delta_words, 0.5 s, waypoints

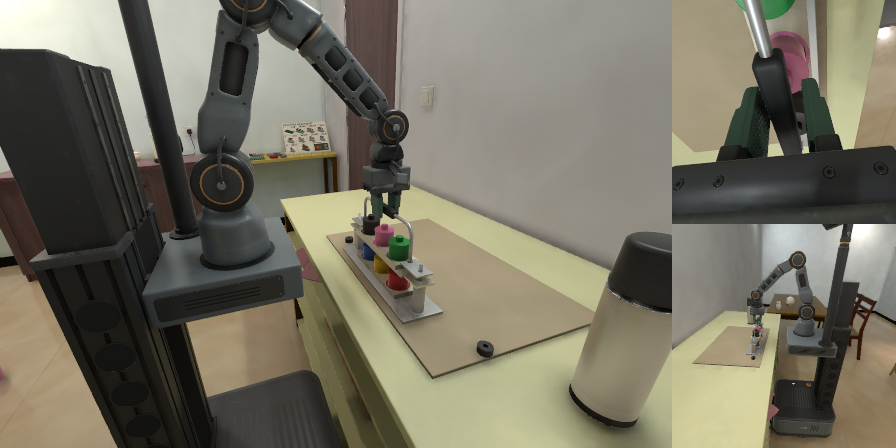R 107 238 670, 0 100 0, -95 0 -31, 30. Base. Camera 1181, -1 37 93, 100 4 0

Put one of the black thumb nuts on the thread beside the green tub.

R right 1 up 22 near 2 tipaway 0 open 9
